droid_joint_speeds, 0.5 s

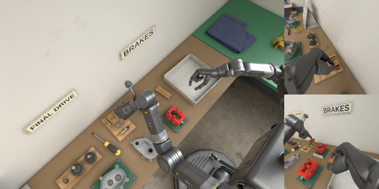R joints 49 63 -39 123 -108 44 -123, 474 -149 995, 6 70 -71, 98 9 18, 11, tips 15 28 124, 15 65 125, 6 44 75, -10 40 66, -22 39 60. L joints 63 2 -21 69 -16 -102 102, 691 197 947, 49 -16 -85, -13 -98 11, 0, tips 15 -40 125, 17 -54 126, 6 -44 65, -10 -41 59, -22 -41 53. Torso joints 246. Base. Camera 310 411 1904, 32 -33 -89, -73 -69 -1

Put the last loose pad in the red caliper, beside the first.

[0.00, 0.00, 0.00, 0.00, 0.00, 0.00, 0.00, 0.88, 0.000, 0.000, 0.000, 0.000, 0.000, 0.000, 0.000, 0.000, 0.000, 0.000, 0.000, 0.000, 0.000, 0.000, 0.000, -0.11, 0.19, -0.04, 0.48, 0.49, -0.03, -0.46, 1.00, 0.000, 0.000, 0.000, 0.000, 0.000, 0.000, 0.000, 0.000, 0.000, 0.000, -0.003, -0.003, 0.000, 0.000, 0.000, 0.001, 0.000, 0.000, 0.000]
